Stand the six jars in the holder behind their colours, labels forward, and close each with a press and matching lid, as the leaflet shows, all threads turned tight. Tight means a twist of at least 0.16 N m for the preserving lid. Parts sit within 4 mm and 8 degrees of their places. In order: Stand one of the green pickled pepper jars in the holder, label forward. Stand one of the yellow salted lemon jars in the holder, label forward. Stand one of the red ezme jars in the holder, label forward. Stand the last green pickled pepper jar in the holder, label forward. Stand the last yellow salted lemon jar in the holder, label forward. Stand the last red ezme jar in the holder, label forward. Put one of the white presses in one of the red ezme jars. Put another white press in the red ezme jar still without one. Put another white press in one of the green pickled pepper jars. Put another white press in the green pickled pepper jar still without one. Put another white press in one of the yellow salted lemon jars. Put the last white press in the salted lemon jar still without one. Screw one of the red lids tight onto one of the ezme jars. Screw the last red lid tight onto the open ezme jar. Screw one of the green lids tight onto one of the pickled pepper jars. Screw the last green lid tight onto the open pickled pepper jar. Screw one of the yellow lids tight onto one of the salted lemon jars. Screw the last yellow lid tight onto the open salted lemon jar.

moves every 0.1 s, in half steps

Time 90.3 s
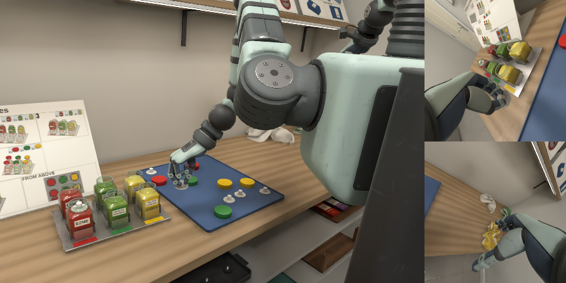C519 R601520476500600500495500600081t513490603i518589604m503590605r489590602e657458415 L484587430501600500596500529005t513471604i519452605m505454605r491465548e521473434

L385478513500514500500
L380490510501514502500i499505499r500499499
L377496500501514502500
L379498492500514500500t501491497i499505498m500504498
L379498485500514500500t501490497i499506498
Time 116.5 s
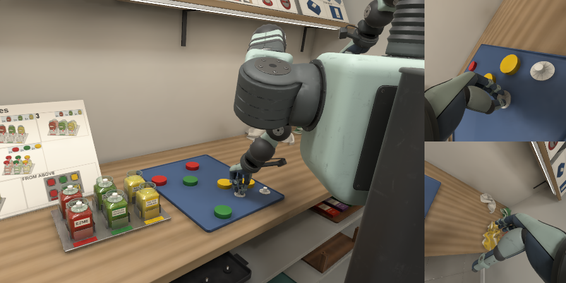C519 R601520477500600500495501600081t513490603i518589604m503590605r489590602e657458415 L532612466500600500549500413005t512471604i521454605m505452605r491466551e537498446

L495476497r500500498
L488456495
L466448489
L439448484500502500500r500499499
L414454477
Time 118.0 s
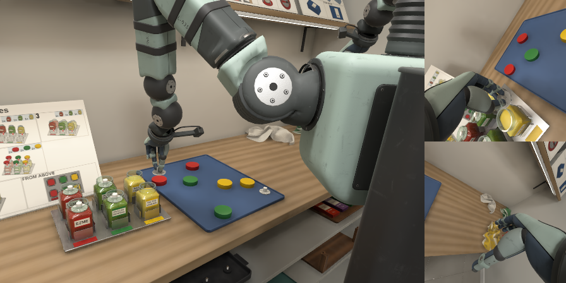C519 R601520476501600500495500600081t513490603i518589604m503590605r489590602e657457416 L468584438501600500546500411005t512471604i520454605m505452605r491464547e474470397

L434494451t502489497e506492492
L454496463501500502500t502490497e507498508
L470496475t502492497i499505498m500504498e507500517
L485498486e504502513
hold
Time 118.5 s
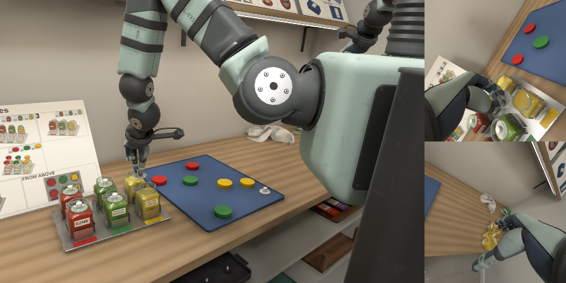C519 R601520477501600499495501600081t513490603i518589604m503590605r489590602e657457416 L459584432500600500546500411005t512471604i521455605m505453605r491463547e475469397

Lt501492498
hold
hold
hold
L504498499
L506498498
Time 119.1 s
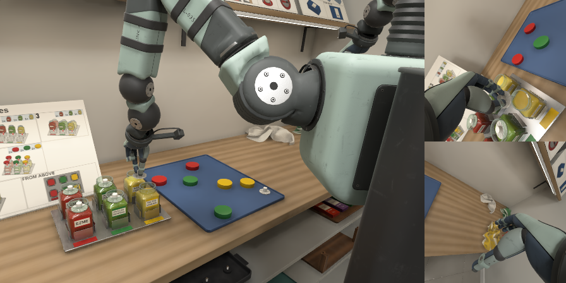C519 R601520476501600500495501600081t513490603i518589604m503590605r489590602e657457416 L459584432500600500546500411005t512472604i521455605m505453605r491463547e475469397

hold
hold
hold
L516506497e503506518
L528514496e502514535
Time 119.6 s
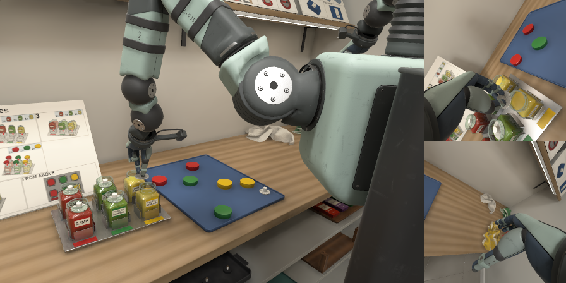C519 R601520476501600500495500600081t513490603i518589604m503590605r489590602e657458416 L461585432500600500546500411005t512472604i521455605m505453605r491463547e476469399

L530524495e492522529
L522530498
L513530496
L505524496
L501520498
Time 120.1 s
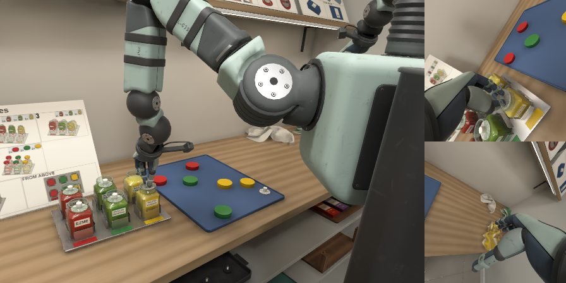C519 R601520476501600500495500600081t513490603i518589604m503590605r489590602e657457416 L465592431500600500546500411005t511471604i521456605m505452605r491463547e472476403

L503518497t503491497i498504499
L503512497
L502502499t503492498
Lt502491498
Lt502490497i499506498m500505498
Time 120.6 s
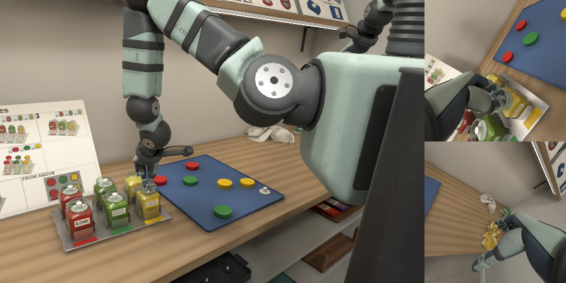C519 R601520476501600500495501600081t513490603i518589604m503590605r489590602e657457416 L465594431500600500546500411005t512471605i520455606m505453605r491463547e470478403

Lt501492498i499505499m500503499
L501498498t500497499i500501499m500501499
L501496498t500501500i500499500m500499500
L502494499
L502492499t500501500i499499500m500499500
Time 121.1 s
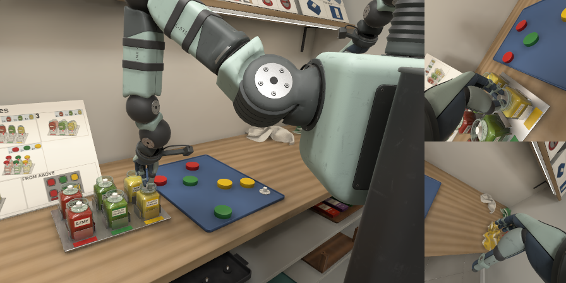C519 R601520477501600499495501600081t513490603i518589604m503590605r489590602e657457416 L465594431500600500546500411008t512473605i521453606m505451605r491463547e470478403

Lt500501500i499499500m500499500
L503490497
L507476502t500504500i500496500m500496500
L516462512t500507499i500490499m500492500r500501504
L536466531r500503505
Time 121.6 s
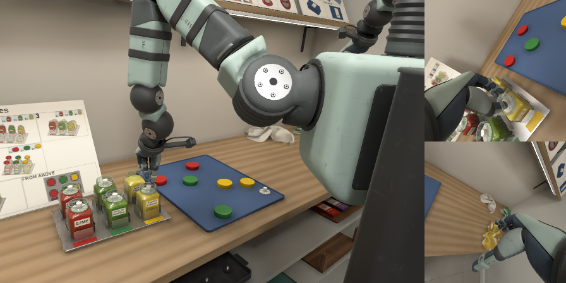C519 R601520476501600500495500600081t513490603i518589604m503590605r489590602e657457416 L467588434500600500546500411019t512478604i520447605m505445605r491464549e475473404

L556480550t501503500r500502506
L575494566t501500500r500501504
L588502574r500500503
L596510572498498501500t500499500r500500502
L603518566
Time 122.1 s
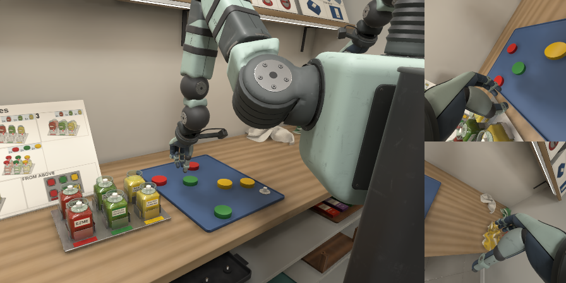C519 R601520477501600499495501600081t513490603i518589604m503590605r489590602e657457416 L489588452499600499546500411024t513479604i520443605m505443605r491466555e500470426

L607522559
L607522554
L608522548
L608522543e595530512
L611524538500498500500e543528511
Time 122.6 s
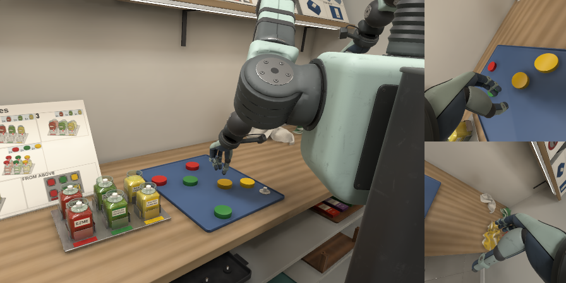C519 R601520476500600500495500600081t513490603i518589604m503590605r489590602e657457415 L518594467499600500546500411024t513479604i520443605m505443605r491466555e537478437

L612522534e513532517
L612520528502498499500e516538518
L611520522502498499500e516546520
L602518514e512550521
L584514509e511546518
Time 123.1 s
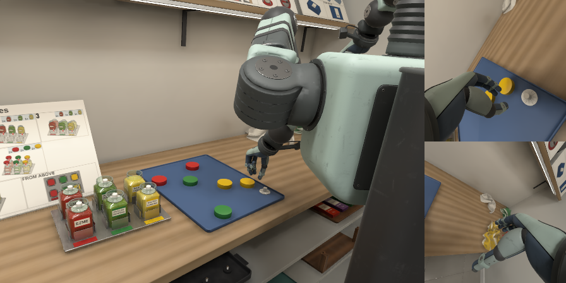C519 R601520477500600500495500600081t513490603i518589604m503590605r489590602e657457415 L547600473500600500548500412024t513479604i520443605m505443605r491466555e541488442

L558510506e514534511
L536508502e509524508
L516502499e502516506
hold
L499498498
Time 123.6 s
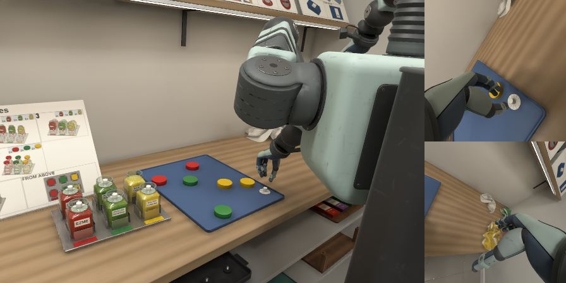C519 R601520477500600500495501600081t513490603i518589604m503590605r489590602e657457415 L554601474499600500548500412024t513479604i520443605m505443605r491466555e543494444

L499498498500498500500
hold
hold
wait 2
L495500497
hold
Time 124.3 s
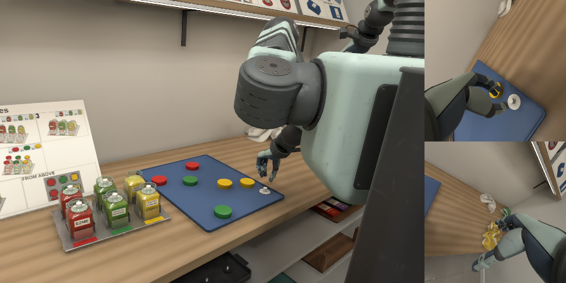C519 R601520477500600500495501600081t513490603i518589604m503590605r489590602e657457415 L554601474499600500549500413024t513479604i520443605m505443605r491466555e543494444

hold
hold
L498512499
L496526499
L498536499e491538513
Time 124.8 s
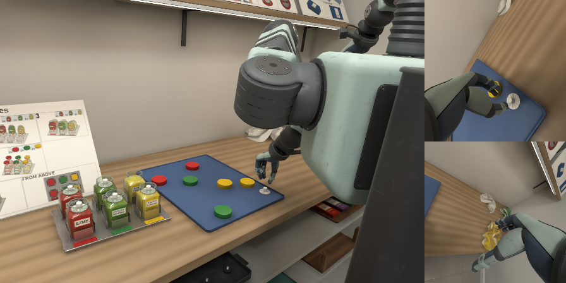C519 R601520476500600500495500600081t513490603i518589604m503590605r489590602e657457415 L554604474499600500549500413024t513479604i520443605m505443605r491466555e543496445

L498540499t500499500i500501500m500501500e484550517
L498532499t500496500i500504500m500504500e485538513
L497520497m500504500e493522506
L499510496t500496500i500504500m500504500e501510502
Lt500497500i500504500m500504500
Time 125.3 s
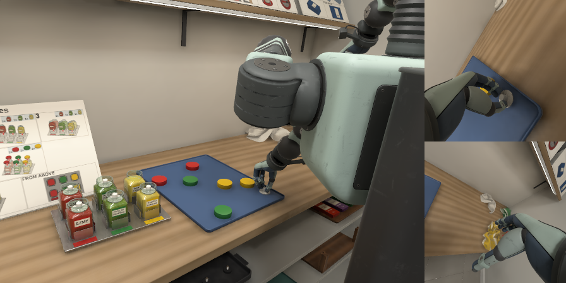C519 R601520477501600499495501600081t513490603i518589604m503590605r489590602e657457415 L553612474499600500549500413016t513475604i520447605m505447605r491466555e541504447

Lt500497500i500504500m500504500
Lt500497500i500504500m500505500
Lt500496500i500504500m500505500
Lt499500500i500501500m500505500
Lt500501500i500499500m500505500
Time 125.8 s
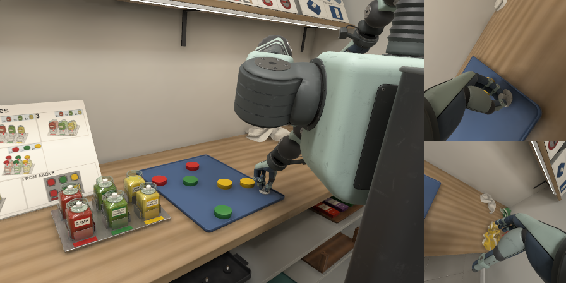C519 R601520477500600499495501600081t513490603i518589604m503590605r489590602e657457415 L553612474499600500549500413007t513473605i520451606m505454605r491466555e541504447

Lt500499500i500501500m500501500
Lt501494499i499504499m500501499
Lt501490497i499506498m500502498r500500497
Lt500494498i499504499m500501499
hold
